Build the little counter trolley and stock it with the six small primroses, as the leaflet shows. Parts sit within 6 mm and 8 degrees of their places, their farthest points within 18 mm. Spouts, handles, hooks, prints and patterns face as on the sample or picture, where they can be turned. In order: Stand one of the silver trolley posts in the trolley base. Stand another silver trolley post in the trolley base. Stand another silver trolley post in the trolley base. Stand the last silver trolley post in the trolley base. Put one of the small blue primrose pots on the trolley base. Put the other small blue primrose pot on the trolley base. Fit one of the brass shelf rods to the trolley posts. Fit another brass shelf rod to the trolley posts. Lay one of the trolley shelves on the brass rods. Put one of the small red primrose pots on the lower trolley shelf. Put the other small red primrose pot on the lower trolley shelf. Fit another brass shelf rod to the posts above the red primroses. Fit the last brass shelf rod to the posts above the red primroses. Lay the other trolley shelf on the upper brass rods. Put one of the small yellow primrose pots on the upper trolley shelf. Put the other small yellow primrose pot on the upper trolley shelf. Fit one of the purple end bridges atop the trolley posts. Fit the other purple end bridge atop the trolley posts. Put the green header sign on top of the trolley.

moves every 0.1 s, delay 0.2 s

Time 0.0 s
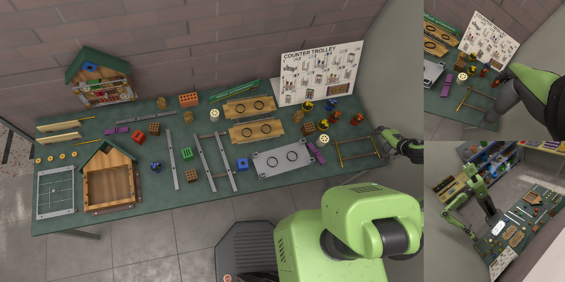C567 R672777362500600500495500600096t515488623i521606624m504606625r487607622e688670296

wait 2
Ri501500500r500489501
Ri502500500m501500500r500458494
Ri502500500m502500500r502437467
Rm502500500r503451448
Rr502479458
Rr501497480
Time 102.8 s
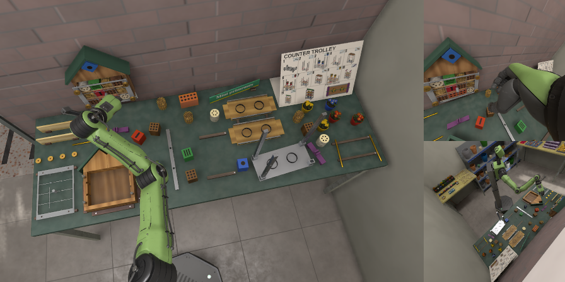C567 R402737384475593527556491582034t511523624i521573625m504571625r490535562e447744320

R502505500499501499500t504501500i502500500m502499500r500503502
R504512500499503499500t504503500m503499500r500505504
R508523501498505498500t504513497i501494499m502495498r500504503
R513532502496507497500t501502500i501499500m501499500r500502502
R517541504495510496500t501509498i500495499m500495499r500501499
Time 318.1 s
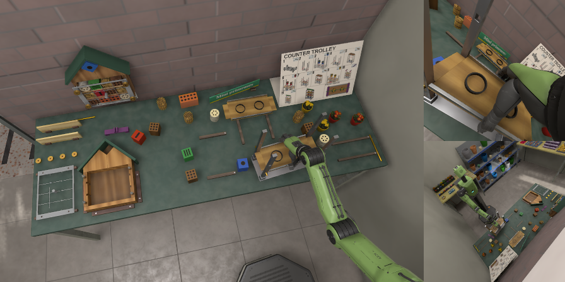C567 R585803364506600499467503594096t517480619i520616618m504615621r487614618e616765274

R500495500500501500500i501499502
R500490500500502501500i500498502
R500482500500502501500
R501476500
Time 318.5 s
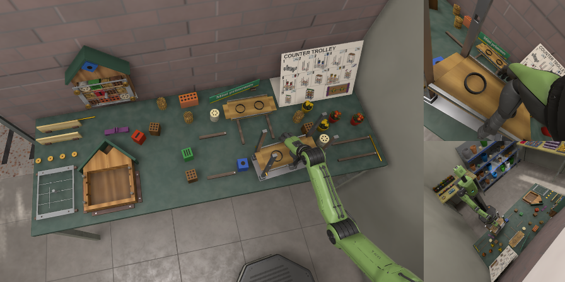C567 R585802364505600499467503594096t516475616i521620615m504620617r487620614e616765274

R501469501500501500500
R502463503500501500500
R505457508502503501500
R508454514503505501500
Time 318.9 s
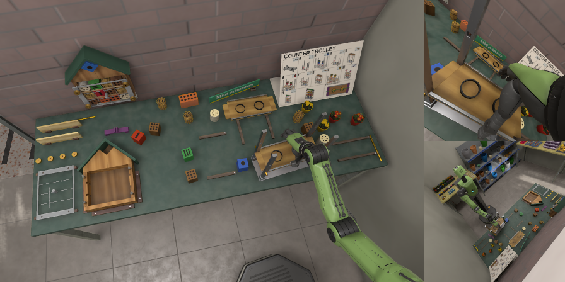C567 R585792364504600499469503595096t516475615i521619616m504620617r487620614e616763276

R512454519503506501500
R516455521503508502500
R519457522503509502500
R522458522503510502500
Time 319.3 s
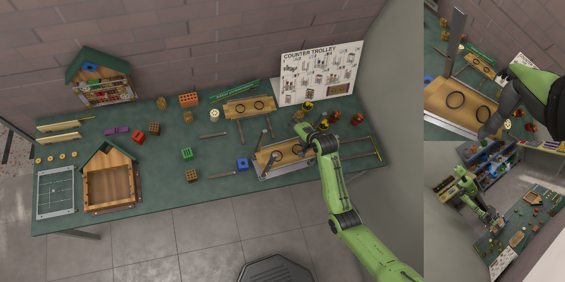C567 R589771370502600503477498597096t516475615i521619616m504620617r487620614e617754286

R526460522502511503500
R530465522501512503500
R535470522500514503500
R539477519498515503500
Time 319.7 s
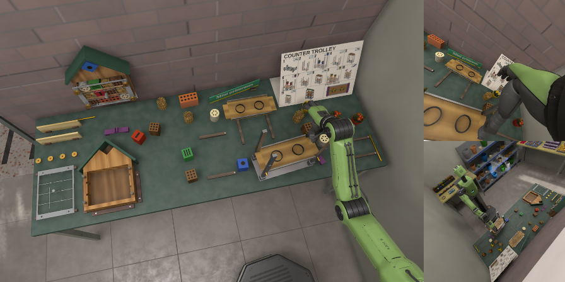C567 R600753380499600506492494600096t516475615i521619616m504620617r487620614e622743295

R542486516496515502500
R543496512494515502500
R542507507491515502500
R541515503490514501500
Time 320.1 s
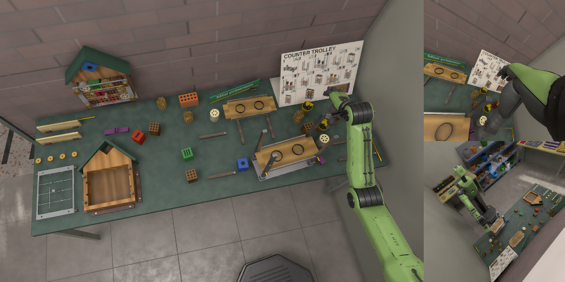C567 R616745387496600502514499599096t516475615i521619616m504620617r487620614e629733301

R538522499490512500500
R533525495490511500500
R526524493491509500500
R520520493492507500500
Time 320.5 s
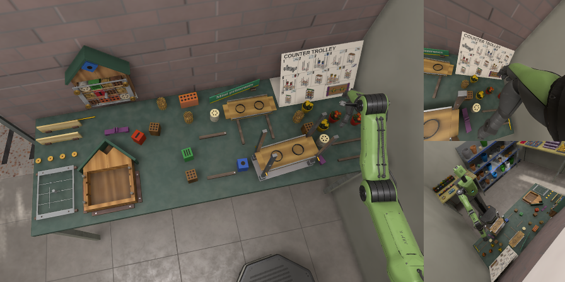C567 R633752387493599488533514593096t516475616i521619616m504620617r487620614e636729302

R513514494494504500500
R508508496497502499500
R504504498
hold
